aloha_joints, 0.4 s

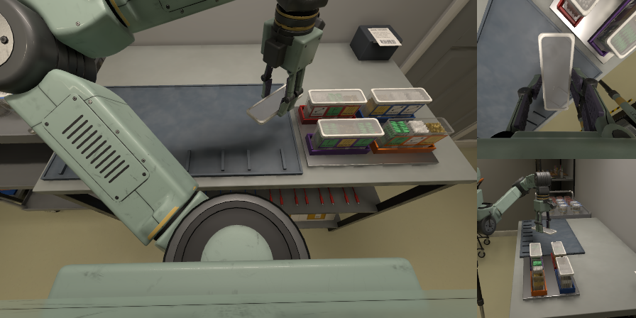R joints -53 114 62 120 54 100 -26, 554 -94 134, 0 1 -100, -76 -64 0, 51. Torso joints 570. Base. Head -1 60. Camera 223 -1 432, 50 -1 -87, -2 -100 0
[-0.931, 1.995, 1.081, 2.101, 0.950, 1.742, -0.460, 0.43, 0.570, 0.000, 0.000, 0.000, -0.019, 1.045]

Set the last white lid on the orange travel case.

[-0.596, 1.987, 1.130, 2.026, 0.998, 1.742, -0.453, 0.41, 0.571, 0.000, 0.000, 0.000, -0.019, 1.046]
